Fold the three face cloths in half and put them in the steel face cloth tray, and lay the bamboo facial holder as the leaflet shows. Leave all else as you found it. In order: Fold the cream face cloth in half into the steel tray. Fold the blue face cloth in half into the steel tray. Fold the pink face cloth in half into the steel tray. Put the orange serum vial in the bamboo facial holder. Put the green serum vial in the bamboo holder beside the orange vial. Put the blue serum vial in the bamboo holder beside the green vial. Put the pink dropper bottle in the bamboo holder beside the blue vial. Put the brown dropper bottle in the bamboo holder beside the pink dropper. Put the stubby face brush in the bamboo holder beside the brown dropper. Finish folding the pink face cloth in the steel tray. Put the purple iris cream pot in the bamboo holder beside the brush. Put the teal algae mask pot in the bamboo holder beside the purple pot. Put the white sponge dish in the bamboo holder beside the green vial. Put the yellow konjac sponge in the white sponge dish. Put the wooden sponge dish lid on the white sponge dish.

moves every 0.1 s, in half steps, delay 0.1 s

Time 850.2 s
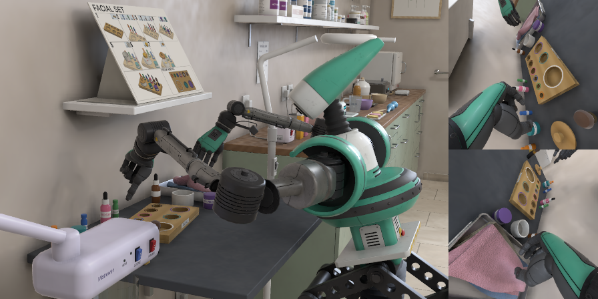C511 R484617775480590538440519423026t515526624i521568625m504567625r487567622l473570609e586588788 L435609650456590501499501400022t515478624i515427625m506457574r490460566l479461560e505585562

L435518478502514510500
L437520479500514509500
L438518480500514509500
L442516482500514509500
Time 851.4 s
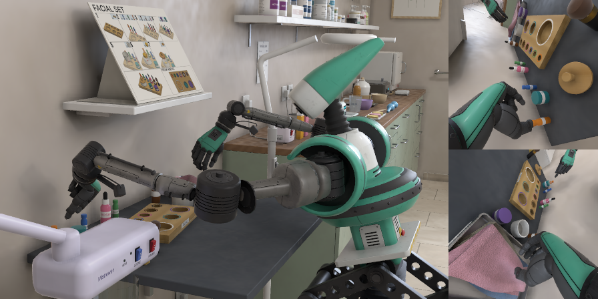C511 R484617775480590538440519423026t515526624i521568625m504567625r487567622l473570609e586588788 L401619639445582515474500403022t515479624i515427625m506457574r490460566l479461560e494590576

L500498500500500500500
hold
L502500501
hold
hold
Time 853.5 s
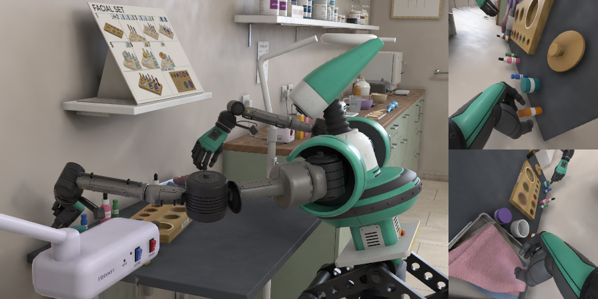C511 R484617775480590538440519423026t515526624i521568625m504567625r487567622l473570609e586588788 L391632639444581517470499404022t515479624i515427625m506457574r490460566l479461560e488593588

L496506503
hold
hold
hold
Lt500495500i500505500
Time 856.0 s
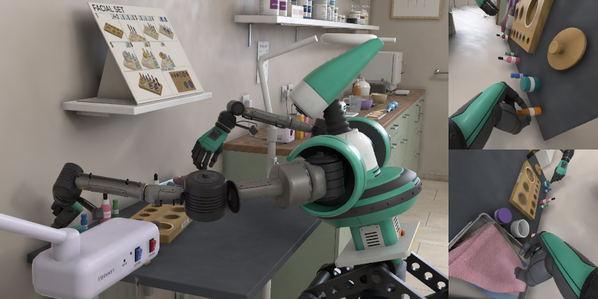C511 R484617775480590538440519423026t515526624i521568625m504567625r487567622l473570609e586588788 L390631640444581517470499404004t515467624i516440625m507456565r491459558l479460552e487593590

L507468499m500499498r499499499l500499499
L509466500
L510468503500498500500
L512470506r500499499
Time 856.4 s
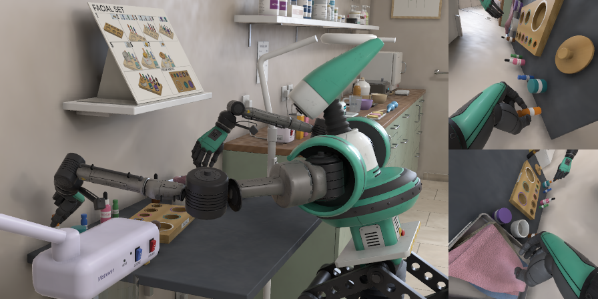C511 R484617775480590538440519423026t515526624i521568625m504567625r487567622l473570609e586588788 L391625640444581518471501404005t515467624i516440625m507455563r490459557l478458551e488592588

L519472512500498500500
L525476517500496500500
L529482522500494500500e514490469
L534484526500494500500
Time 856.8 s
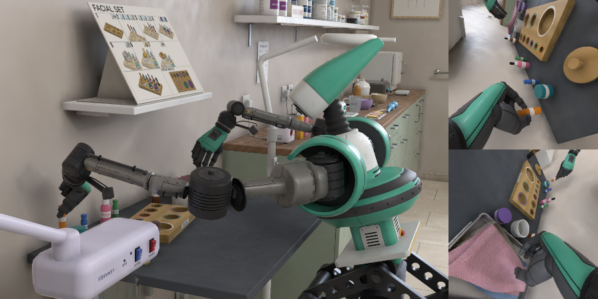C511 R484617775480590538440519423026t515526624i521568625m504567625r487567622l473570609e586588788 L396620642443581516473500404005t515467624i516440625m507455563r490458556l478458551e490590584

L535486529500494500500
L536488530500494500500
L539490529501494498500
L539492529501494498500
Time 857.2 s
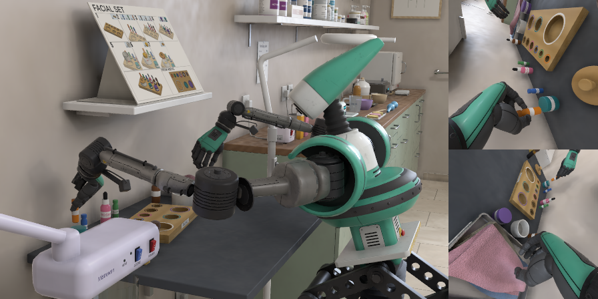C511 R484617775480590538440519423026t515526624i521568625m504567625r487567622l473570609e586588788 L403617649443581513478500403005t515467624i516440625m507455563r490458556l478458551e493589578

L539496529500494500500
L542500528502494501500
L542502528502492501500
L542504528500492500500
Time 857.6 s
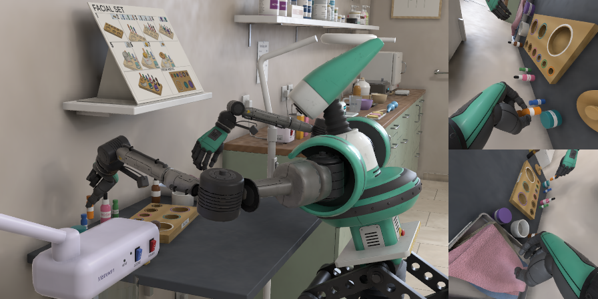C511 R484617775480590538440519423026t515526624i521568625m504567625r487567622l473570609e586588788 L412617655442581511483501402005t515467624i516440625m507455563r490458556l478458551e495588573

L542504528500494500500e508490488
L541504525500494500500
L539502524500492500500
L537504525500492500500
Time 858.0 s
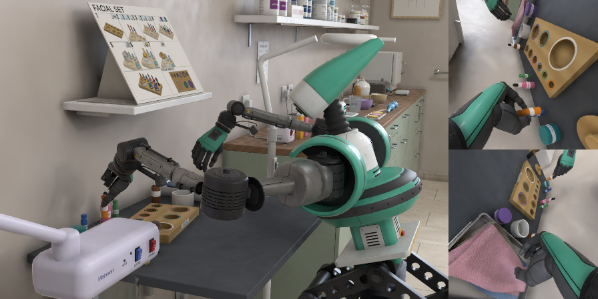C511 R484617775480590538440519423026t515526624i521568625m504567625r487567622l473570609e586588788 L421618660442581508488501401005t515467624i516440625m507455563r490458556l478458551e497587570

L535504524500494500500
L532506521500496500500
L529510519500496500500
L525514517501496498500
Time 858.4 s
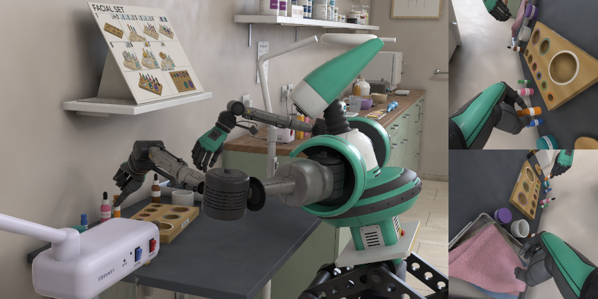C511 R484617775480590538440519423026t515526624i521568625m504567625r487567622l473570609e586588788 L427619664441581505492501400005t515467624i516440625m507455563r490458556l478458551e498587570

L520518514
L517520511500498500500
L512520508
L510520507
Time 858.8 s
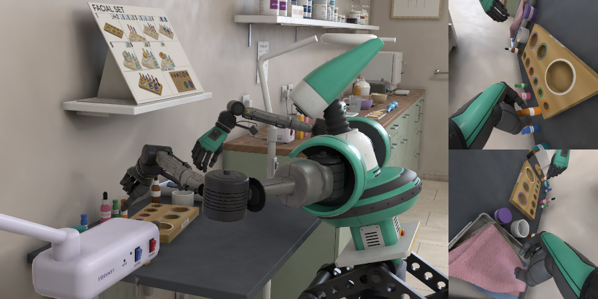C511 R484617775480590538440519423026t515526624i521568625m504567625r487567622l473570609e586588788 L432623668441581504494501400005t515467624i516440625m507455563r490458556l478458551e498588570

L506516505
hold
L502500501
hold
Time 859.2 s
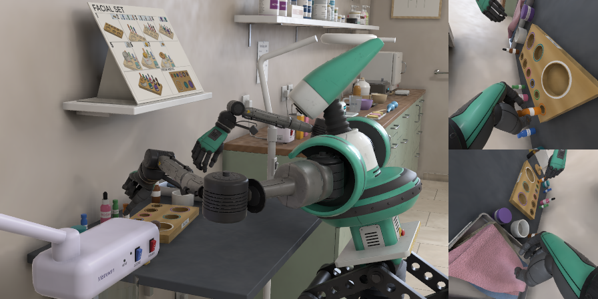C511 R484617775480590538440519423026t515526624i521568625m504567625r487567622l473570609e586588788 L433626669441581504494501400005t515467624i516440625m507455563r490458556l478458551e498589570

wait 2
L503500499499500502500
L504504500500500504500t502487496r500499499
L505506498501500507500
L503506499
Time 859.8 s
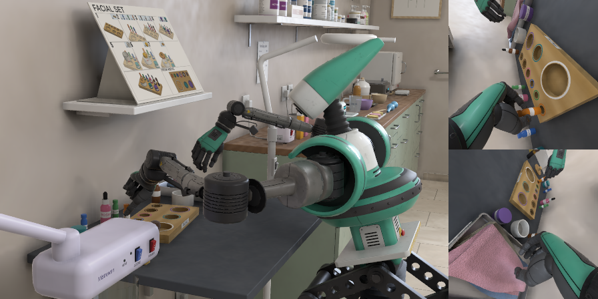C511 R484617775480590538440519423026t515526624i521568625m504567625r487567622l473570609e586588788 L433626669440580504494501400005t515467624i516440625m507455563r490458556l478458551e498589569

L500506500
L500508500
L502508501
L502508501
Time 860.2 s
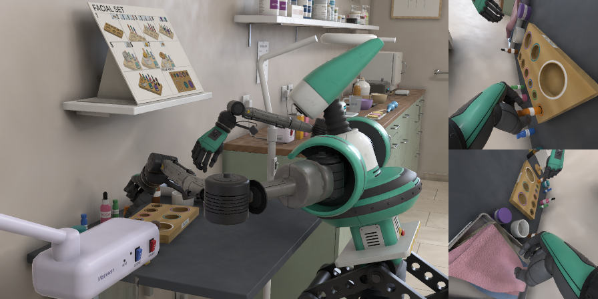C511 R484617775480590538440519423026t515526624i521568625m504567625r487567622l473570609e586588788 L433628669439579504494501400005t516467624i516440625m507455563r490457556l478458551e499589569

L500508500
L501508498
L501508498
L500508500
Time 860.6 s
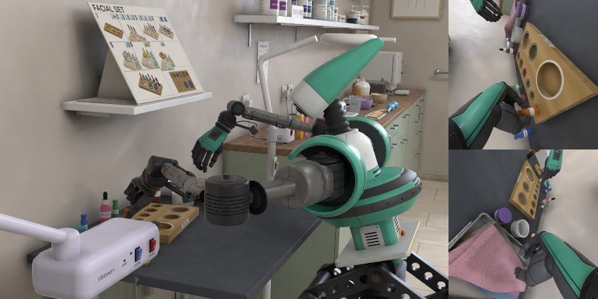C511 R484617775480590538440519423026t515526624i521568625m504567625r487567622l473570609e586588788 L434630669439579504494501400005t516467624i516440625m507455563r490457556l478458551e499590569

L500508500
L500508500
L500508500
L500508500
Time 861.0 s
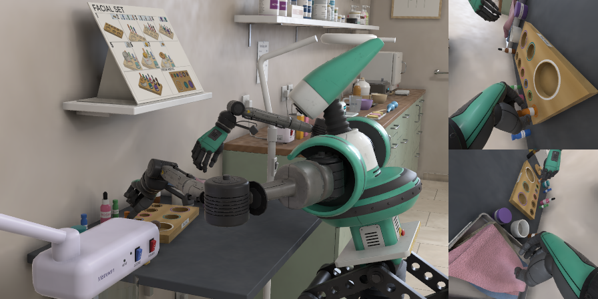C511 R484617775480590538440519423026t515526624i521568625m504567625r487567622l473570609e586588788 L433632669439579504494501400005t516467624i516440625m507455563r490457556l478458551e499590569

L500498500
hold
hold
hold
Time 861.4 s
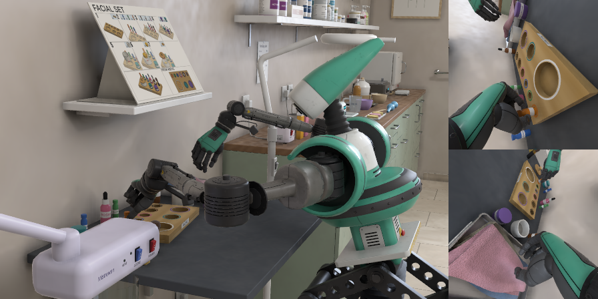C511 R484617775480590538440519423026t515526624i521568625m504567625r487567622l473570609e586588788 L433632669439579504494501400005t516467624i516440625m507455563r490457556l478458551e499591569

hold
L501500498
Lt501489497i502510497
Lt500496499i500504499
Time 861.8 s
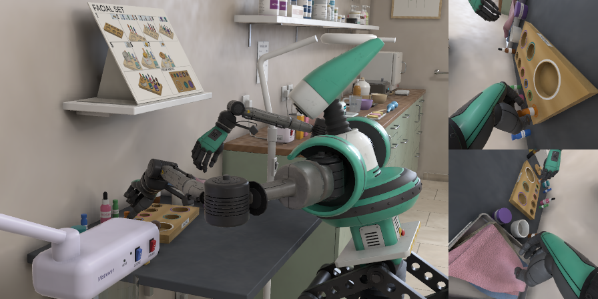C511 R484617775480590538440519423026t515526624i521568625m504567625r487567622l473570609e586588788 L433632669439579504494501400005t516467624i516440625m507455563r490457556l478458551e499591569

Lt500501500i500499500
Lt500501500
Lt500502500i500499500
Lt501502500i500498500
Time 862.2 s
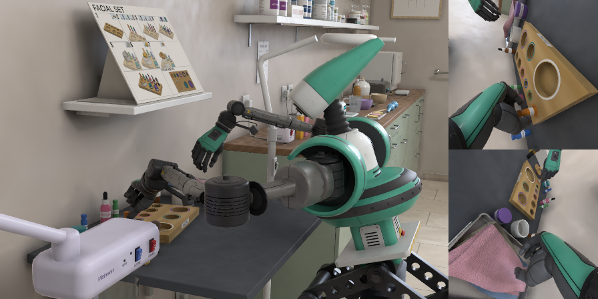C511 R484617775480590538440519423026t515526624i521568625m504567625r487567622l473570609e586588788 L434632669439579504494501400007t515469624i515438625m507455563r490457556l478458551e499591569

Lt500505500i499494500m500500501r500501501l500500501
Lt500506500i500493500m500501505r500502504l501502503
Lm500501504l501502505
Lm500501507r500501506l500501503
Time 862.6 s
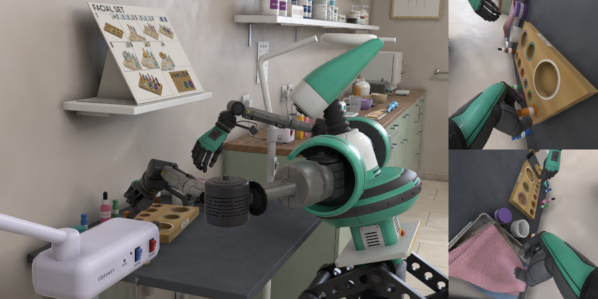C511 R484617775480590538440519423026t515526624i521568625m504567625r487567622l473570609e586588788 L433632669439579504494501400015t515474624i515432625m507456566r490459558l479460553e499591569

Lm500500506r500501505
Lm500500506r500501504l500500502
Lm500500502r500500502
Lm499500502r500500502
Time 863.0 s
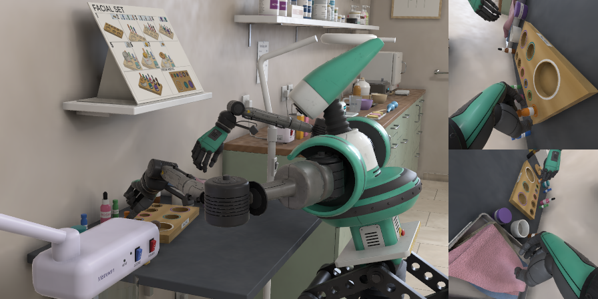C511 R484617775480590538440519423026t515526624i521568625m504567625r487567622l473570609e586588788 L433632669439579504494501400017t515476624i516431625m507456573r490460564l478460556e499591569

Ll500500502
L502498501t500501500m500500501
L504490500
L509482500
L513476500l501501501
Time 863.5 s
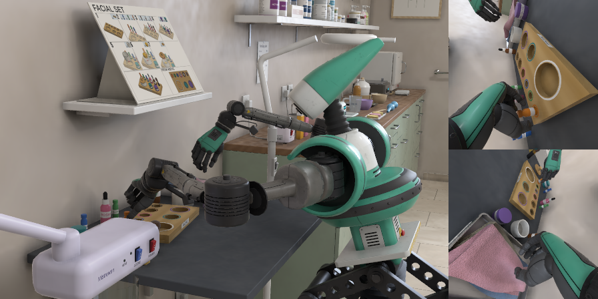C511 R484617775480590538440519423026t515526624i521568625m504567625r487567622l473570609e586588788 L434630669439579504494501400018t515476624i516430626m506457574r490460566l478460559e499590569

L515474501
L514472503500498500500
L512472506
L511472514500496500500
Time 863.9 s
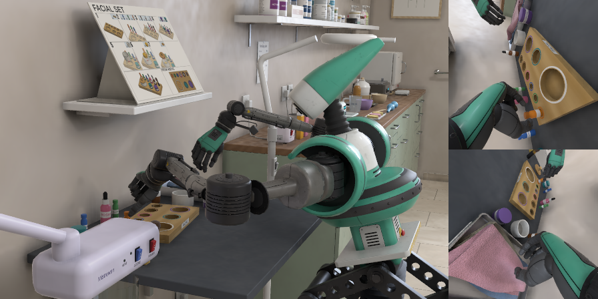C511 R484617775480590538440519423026t515526624i521568625m504567625r487567622l473570609e586588788 L437626669439579504495501400018t515476624i516430626m506457574r490460566l479461560e500589568

L509476522499496497500
L504482531499494497500
L500484540500492500500
L497486546500490500500
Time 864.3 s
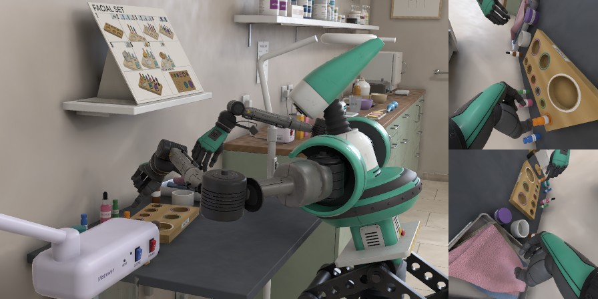C511 R484617775480590538440520423026t515526624i521568625m504567625r487567622l473570609e586588788 L438621674439580501499501400018t515476624i516430626m506457574r490460566l479461560e497588571

L496488547500490500500
L495490549500492500500
L493492548500492500500e476490548
L490496546500492500500
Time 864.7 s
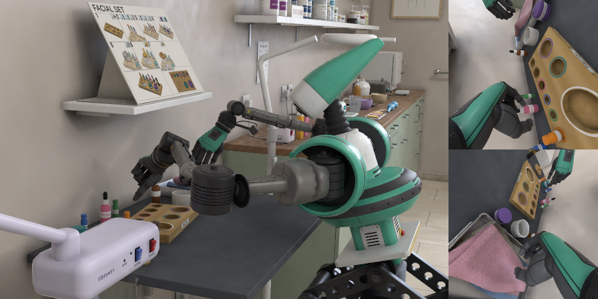C511 R484617775480590538440520423026t515526624i521568625m504567625r487567622l473570609e586588788 L437618684440580497505500400018t515476624i516430626m506457574r490460566l479461560e491587581

L485502546500492500500
L480510544500492500500
L476512542500494500500
L476514539500494500500
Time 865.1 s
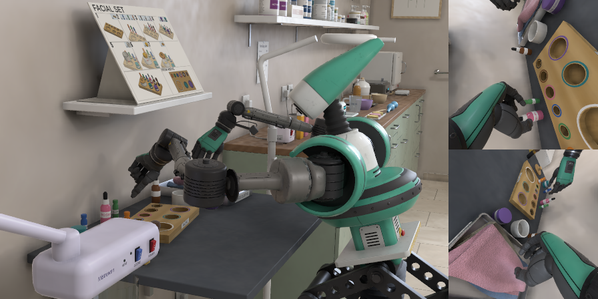C511 R484617775480590538440520423026t515526624i521568625m504567625r487567622l473570609e586588788 L434619693441580493511500401018t515476624i516430626m506457574r490460566l479461560e487587591

L477514540
L477516537500496500500
L476516535501496503500
L477518528501496503500
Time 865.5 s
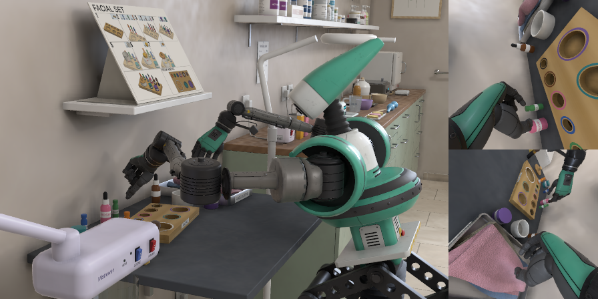C511 R484617775480590538440520423026t515526624i521568625m504567625r487567622l473570609e586588788 L429622701441580491514499401018t515476624i516430626m506457574r490460566l479461560e484588601

L478520520500496500500
L478522513
L478524507
L481524502e500504509
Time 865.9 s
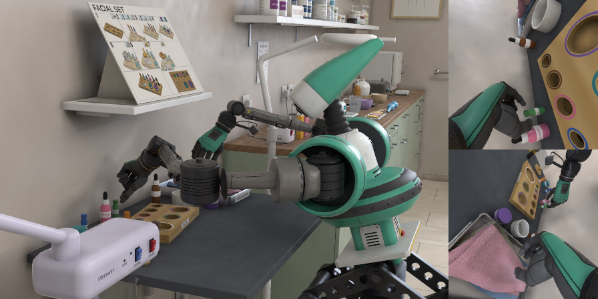C511 R484617775480590538440519423026t515526624i521568625m504567625r487567622l473570609e586588788 L423628706441580489517499401018t515476624i516430626m506457574r490460566l479461560e483590608

L483524498
L484520496
L486520497
L490512497
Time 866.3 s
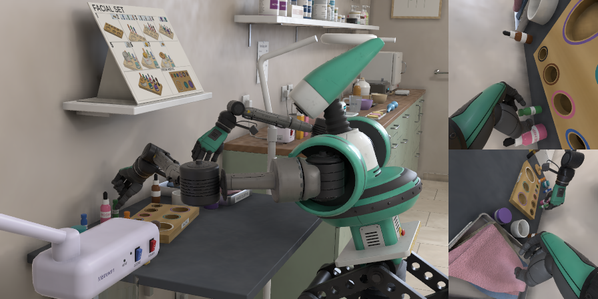C511 R484617775480590538440519423026t515526624i521568625m504567625r487567622l473570609e586588788 L419633706441580489517500401018t515476624i516430626m506457574r490460566l479461560e483591610

hold
hold
hold
hold
L500498504t500499500i500502500
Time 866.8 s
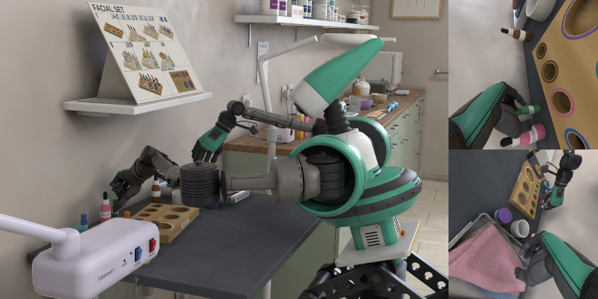C511 R484617775480590538440519423026t515526624i521568625m504567625r487567622l473570609e586588788 L419634706441580490517500401018t515476624i516430626m506457574r490460566l479461560e483592610

L501498507t500496500i500505500
L501498507
Lt500496500i500505500
Lt500497500i500505500
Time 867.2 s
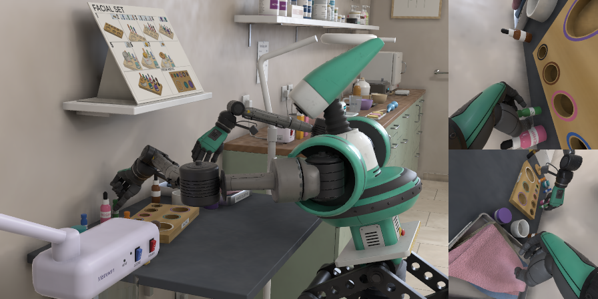C511 R484617775480590538440519423026t515526624i521568625m504567625r487567622l473570609e586588788 L419634707441580489517500401012t515473624i516435626m506457574r490460566l479461560e483592611

Lt500497500i500505500
Lt499497500i500506500
Lt499497500i500506500
Lt500499500i500503499
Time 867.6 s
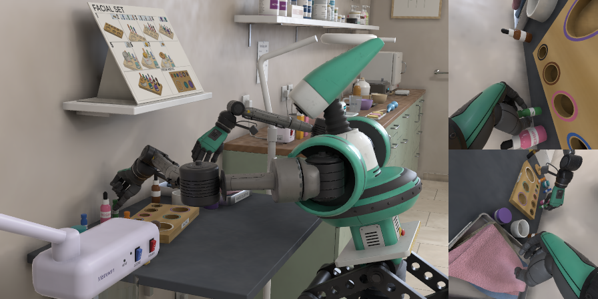C511 R484617775480590538440519423026t515526624i521568625m504567625r487567622l473570609e586588788 L419634707441580490517500401008t515470624i516440626m506457574r490460566l479461560e483592611

Lt501493498i501507497m500500498r500500499l500500499
Lt502488497i502511496m500500497r500500497l500500497
Lt502487496i502511496m500500497l501500497
Lt501486496i502513496m500500497r500500497
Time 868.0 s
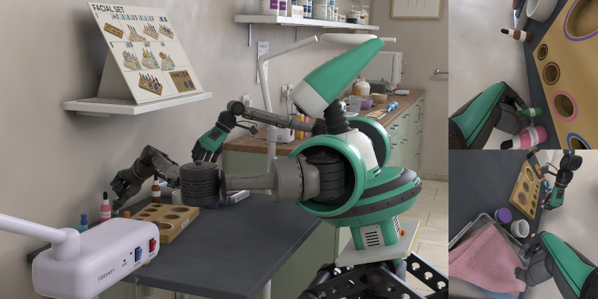C511 R484617775480590538440519423026t515526624i521568625m504567625r487567622l473570609e586588788 L419634707441580490517500401006t515470624i516442625m507456572r490460564l479461558e483592611

Lm500500497r500500497l501499497
Li502514495m500500497
Lt502486496m500500497r500500497l500500498
L501498498m500500497r500500497l500500498
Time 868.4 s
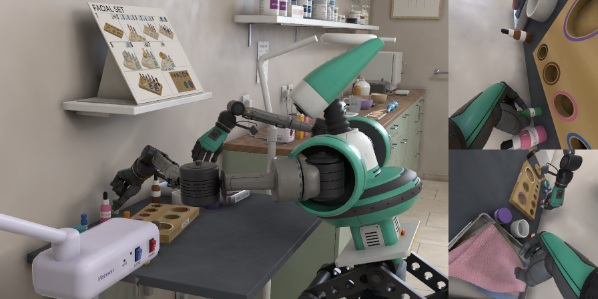C511 R484617775480590538440519423026t515526624i521568625m504567625r487567622l473570609e586588788 L419634707441580490517500401005t515469624i516442626m507456568r491460561l480460554e483592611

L503492499t502485496m500500497l500500498
L504482500m500500497r499499498l500499498
L505476498
L505474498m500499498l500499499
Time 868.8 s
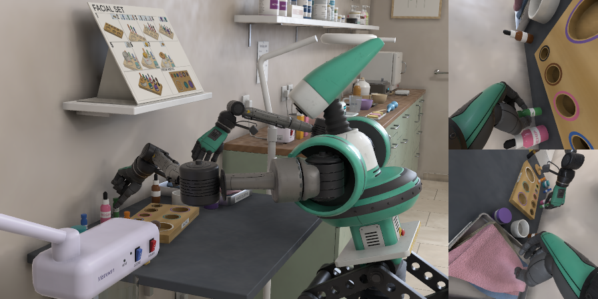C511 R484617775480590538440519423026t515526624i521568625m504567625r487567622l473570609e586588788 L419631707441580490517500401005t515469624i516442626m507456565r490460558l479460552e483591611

L508472497r500499499l500499499
L509470496500498500500
L511472492
L515476488500498500500r500498499
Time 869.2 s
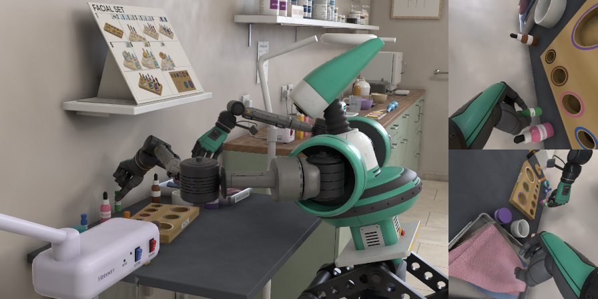C511 R484617775480590538440519423026t515526624i521568625m504567625r487567622l473570609e586588788 L421626706441580489518500402006t515469624i516442626m507455563r490459557l478459551e483589610

L521480481500496500500
L522484475500494500500
L523486473500494500500e504488471
L523488472500492500500
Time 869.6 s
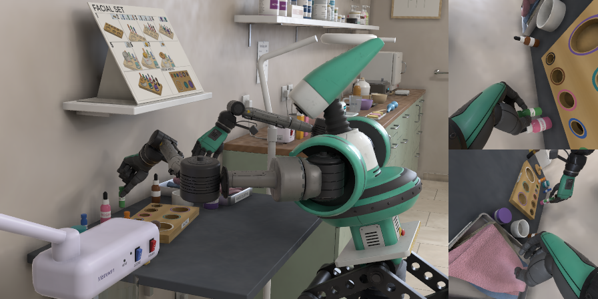C511 R484617775480590538440519423026t515526624i521568625m504567625r487567622l473570609e586588788 L424622703441580488520500402006t515469624i516442626m507455563r490457556l478459551e484588605

L524488470500492500500
L524492470500492500500
L522494466500492500500
L520498465500492500500
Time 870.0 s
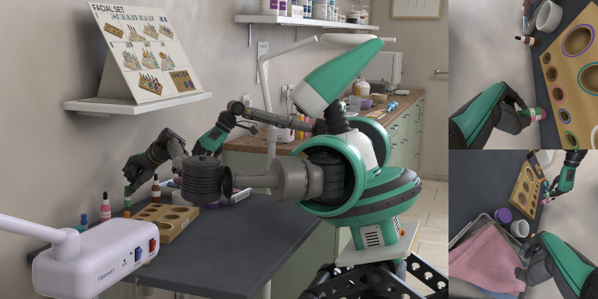C511 R484617775480590538440519423026t515526624i521568625m504567625r487567622l473570609e586588788 L430620696442580485526500403006t515469624i516442626m507455563r490457556l478459551e485586599

L515502465500492500500
L515504467500492500500
L513504466498490499500
L514506469498492499500
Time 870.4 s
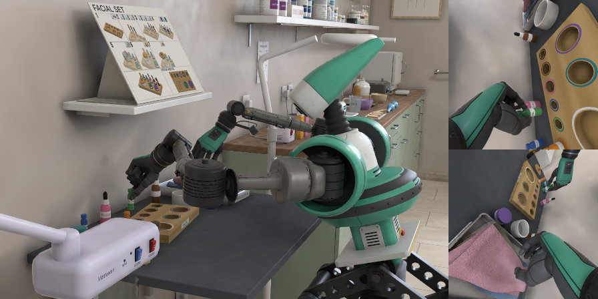C511 R484617775480590538440519423026t515526624i521568625m504567625r487567622l473570609e586588788 L433620688443580481532501405006t515469624i516442626m507455563r490457556l478459551e486587592

L512508472500492500500
L508510475500494500500
L507514481500496500500
L505518485
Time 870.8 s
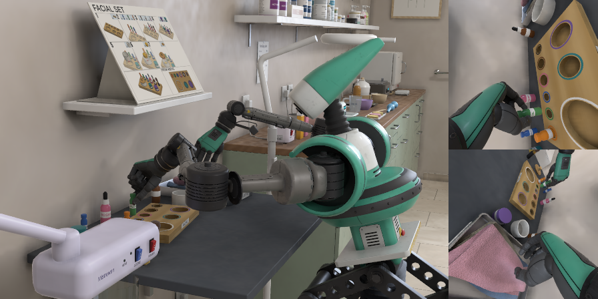C511 R484617775480590538440519423026t515526624i521568625m504567625r487567622l473570609e586588788 L435622682444580478537500407006t515469624i516442626m507455563r490457556l478459551e488588588

L504518488
L502516492
L500510496
L501502498
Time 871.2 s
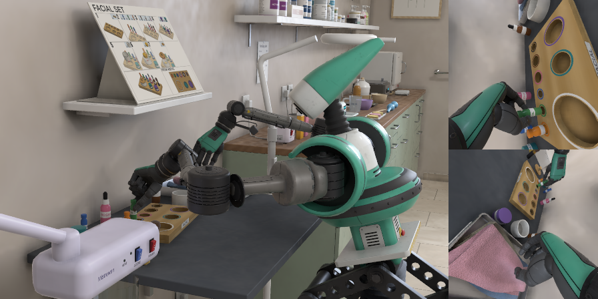C511 R484617775480590538440519423026t515526624i521568625m504567625r487567622l473570609e586588788 L436626680444580478537500407006t515469624i516442626m507455563r490457556l478459551e489589585

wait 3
L500500500
L497502501498500499500
L496502503
L499502502499500497500
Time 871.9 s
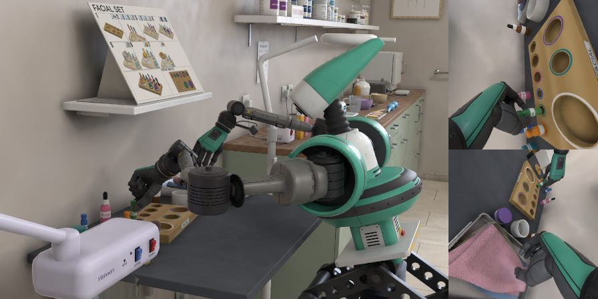C511 R484617775480590538440519423026t515526624i521568625m504567625r487567622l473570609e586588788 L436627680444580478537500407006t515469624i516442626m507455563r490457556l478459551e489589585

L500504500e499494502
L500506500
L500506500
L500508500
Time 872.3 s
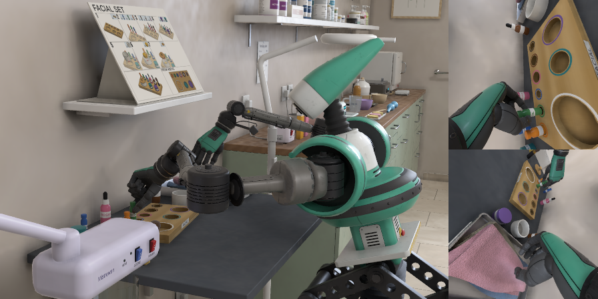C511 R484617775480590538440519423026t515526624i521568625m504567625r487567622l473570609e586588788 L435627680445580477537499407006t515469624i516442626m507455563r490457556l478459551e489589586

L501510498t503485495i502513495
L501510498
L500508500
L500506500
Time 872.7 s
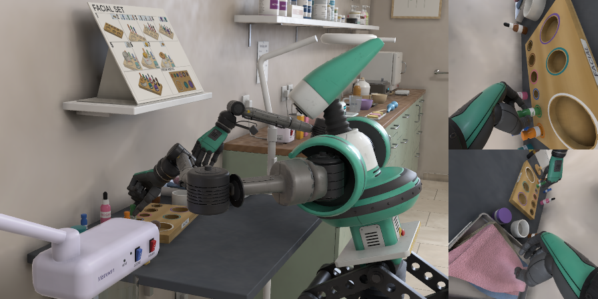C511 R484617775480590538440519423026t515526624i521568625m504567625r487567622l473570609e586588788 L436630680445580477537499407006t516469624i516442626m507455563r490457556l478459551e489590586

L500508500
L500508500
L502508501
L503508499
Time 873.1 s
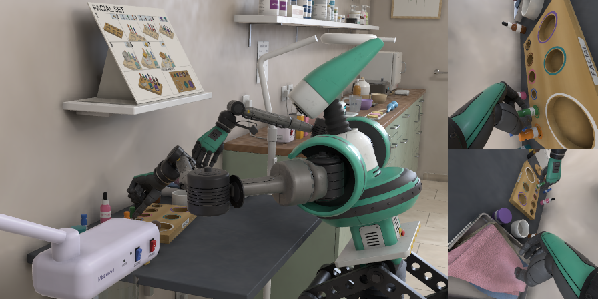C511 R484617775480590538440519423026t515526624i521568625m504567625r487567622l473570609e586588788 L435631680445580477537499407005t516469624i516442626m507455563r490457556l478459551e489590586

L501510498
L500498500
hold
hold
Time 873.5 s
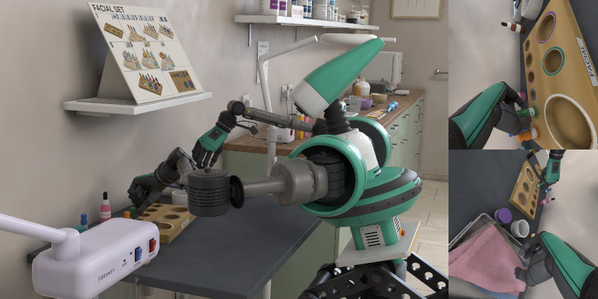C511 R484617775480590538440519423026t515526624i521568625m504567625r487567622l473570609e586588788 L436632680445580477537499407005t516468624i516441626m507455563r490457556l478459551e489591586

hold
hold
hold
Lt501490498i502510497
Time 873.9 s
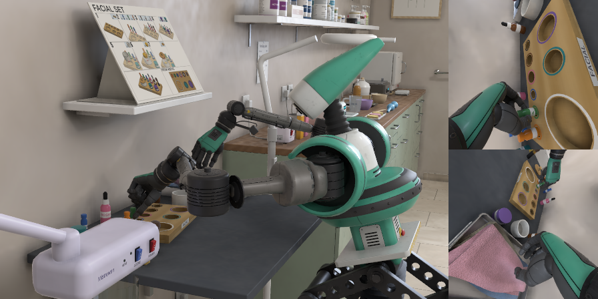C511 R484617775480590538440519423026t515526624i521568625m504567625r487567622l473570609e586588788 L436632680445580477537499407005t516468624i516441626m507455563r490457556l478459551e489591586

L501500498t500497499i500503499
Lt500501500i500499500
Lt500501500i500499500
Lt500502500i500498500
